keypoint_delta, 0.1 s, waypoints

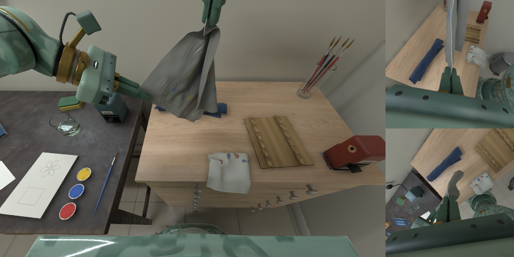R 32 89 299, -10 98 15, 86 17 -49, 2. L -118 237 268, 71 67 21, 18 12 -98, 2. Base. Head 0 55. Camera 1282, 0 82 57, 100 0 0

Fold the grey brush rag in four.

R497515495500502497511501499 L493470501466530493466528502 B500500500 E500499
